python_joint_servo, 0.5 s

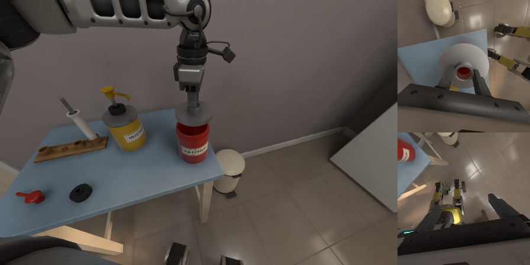R joints 141 59 -84 122 -38 114 -108, 231 -219 375, 0 0 -100, 6 -100 0, 110. L joints 118 27 -107 93 -65 87 155, 449 101 227, -1 0 -100, -100 -9 1, 42. Torso joints 387. Base. Camera 120 17 444, 70 15 -70, 21 -98 0
right.servo_j([2.453, 1.027, -1.472, 2.129, -0.665, 1.982, -1.877])
right.gripper.move(0.110)
left.servo_j([2.067, 0.479, -1.866, 1.615, -1.132, 1.511, 2.712])
left.gripper.move(0.042)
torso.move(0.387)
base.move(0.000, 0.000, 0.000)

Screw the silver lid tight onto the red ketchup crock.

left.servo_j([2.025, 0.500, -1.893, 1.657, -1.178, 1.457, 2.725])
left.gripper.move(0.028)
